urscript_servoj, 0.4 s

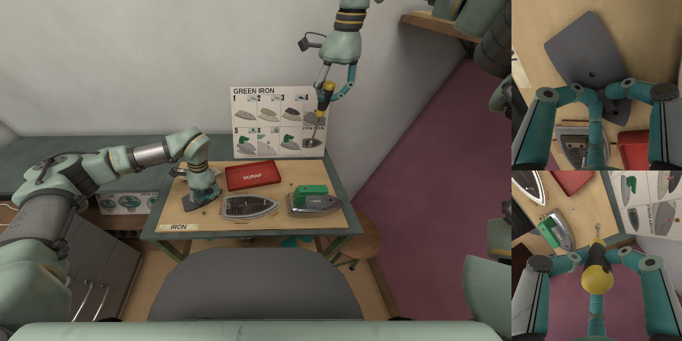R joints 124 21 -117 59 -96 117 -136, 594 -204 336, 0 0 -100, 61 -79 0, 25, tips 0 -20 144, 18 10 144, -17 10 144. L joints 74 38 -84 105 -139 117 55, 452 186 21, -10 6 -99, 89 45 -7, 7, tips 0 20 133, 5 -5 133, -5 -5 133. Torso joints 386. Base. Camera 107 0 559, 67 0 -75, 0 -100 0
servoj([2.1583, 0.3736, -2.0478, 1.0230, -1.6806, 2.0477, -2.3714]) # right
rq_move(211) # right
set_thumb([0.000, -0.020, 0.144]) # right
set_index([0.018, 0.010, 0.144]) # right
set_middle([-0.017, 0.010, 0.144]) # right
servoj([1.2863, 0.6555, -1.4625, 1.8409, -2.4224, 2.0423, 0.9567]) # left
rq_move(243) # left
set_thumb([0.000, 0.020, 0.133]) # left
set_index([0.005, -0.005, 0.133]) # left
set_middle([-0.005, -0.005, 0.133]) # left
set_torso([0.386])
set_base([0.000, 0.000, 0.0000])

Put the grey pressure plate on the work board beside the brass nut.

rq_move(238) # right
set_thumb([0.000, 0.000, 0.134]) # right
set_index([-0.020, -0.007, 0.112]) # right
set_middle([0.020, -0.006, 0.116]) # right
servoj([1.2890, 0.6516, -1.4638, 1.8394, -2.4240, 2.0448, 0.9582]) # left
rq_move(238) # left
set_thumb([0.000, 0.003, 0.123]) # left
set_index([-0.014, 0.008, 0.113]) # left
set_middle([0.014, 0.008, 0.113]) # left
set_base([0.000, 0.000, 0.0003])
